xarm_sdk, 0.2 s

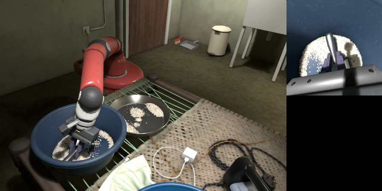R 521 -586 38, -11 -33 -94, -91 -34 23, 16. Camera 1034 -825 625, -55 64 -54, 74 67 5
arm.set_servo_cartesian([520.9, -586.5, 37.8, 166.2, -15.3, -65.7])
arm.set_gripper_position(120)

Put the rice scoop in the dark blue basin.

arm.set_servo_cartesian([521.0, -586.4, 31.9, 165.9, -14.9, -65.6])
arm.set_gripper_position(1)
